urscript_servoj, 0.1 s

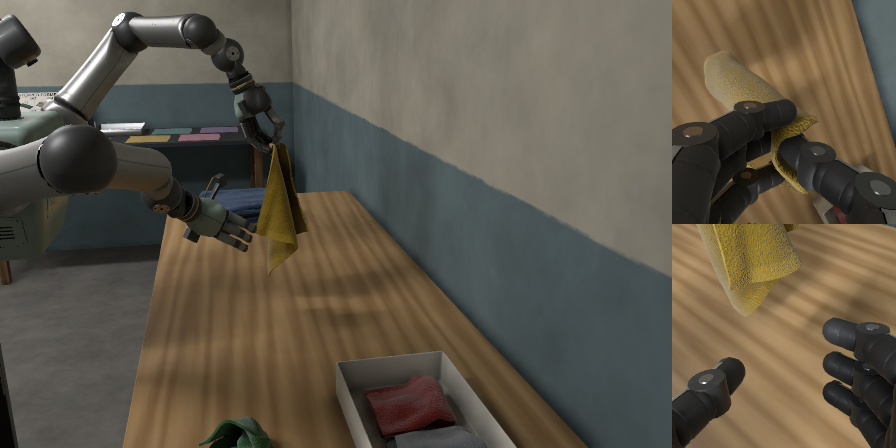R joints 116 54 -118 140 -29 -30 -144, 506 -54 248, 61 55 -57, 63 -77 -7, 49, tips 0 -34 145, 23 33 147, 0 33 147, -23 33 146. L joints 143 21 -119 93 -71 25 -50, 613 123 417, 43 1 -90, 79 -50 37, 2, tips 0 6 143, 23 -2 144, 0 -13 147, -23 -4 145. Torso joints 705. Base. Camera 458 -1401 674, 19 94 -29, 98 -20 0
servoj([2.0315, 0.9374, -2.0617, 2.4457, -0.5097, -0.5158, -2.5220]) # right
rq_move(155) # right
set_thumb([0.000, -0.034, 0.145]) # right
set_index([0.023, 0.033, 0.147]) # right
set_middle([0.000, 0.033, 0.147]) # right
set_ring([-0.023, 0.033, 0.146]) # right
servoj([2.5014, 0.3645, -2.0798, 1.6290, -1.2324, 0.4317, -0.8709]) # left
rq_move(251) # left
set_thumb([0.000, 0.006, 0.143]) # left
set_index([0.023, -0.002, 0.144]) # left
set_middle([0.000, -0.013, 0.147]) # left
set_ring([-0.023, -0.004, 0.145]) # left
set_torso([0.705])
set_base([0.000, 0.000, 0.0000])

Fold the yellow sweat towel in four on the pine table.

servoj([1.9943, 0.9085, -2.0477, 2.4387, -0.4579, -0.5384, -2.6099]) # right
rq_move(154) # right
set_thumb([0.000, -0.035, 0.145]) # right
set_ring([-0.023, 0.032, 0.146]) # right
servoj([2.4986, 0.3596, -2.0828, 1.6143, -1.2313, 0.4333, -0.8800]) # left
rq_move(255) # left
set_thumb([0.000, -0.004, 0.138]) # left
set_index([0.023, -0.001, 0.144]) # left
set_middle([0.000, -0.002, 0.143]) # left
set_ring([-0.023, -0.001, 0.143]) # left
